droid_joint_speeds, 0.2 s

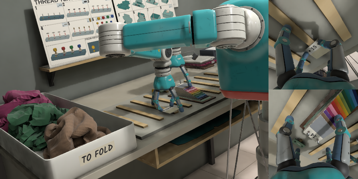R joints 81 32 -76 95 83 -86 0, 439 -65 70, 0 -1 -100, 20 98 -1, 126, tips 0 -70 124, 73 0 123, 0 70 124, -73 0 123. L joints 83 45 -90 116 -99 72 -13, 373 127 34, 0 -1 -100, -21 -98 1, 42, tips 0 26 123, 75 0 122, 0 -29 123, -80 0 120. Torso joints 413. Base. Camera -318 1101 456, 63 -73 -27, -77 -62 -13

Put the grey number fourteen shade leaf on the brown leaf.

[0.00, 0.00, 0.00, 0.00, 0.00, 0.00, 0.00, 0.00, 0.000, -0.005, 0.001, 0.000, 0.000, 0.000, 0.000, 0.000, 0.000, 0.000, 0.000, 0.000, 0.00, 0.00, 0.00, 0.00, 0.00, 0.00, 0.00, 0.79, 0.000, 0.000, 0.000, 0.000, 0.000, 0.000, 0.000, 0.000, 0.000, 0.000, 0.000, 0.000, 0.000, 0.000, 0.000, 0.00]
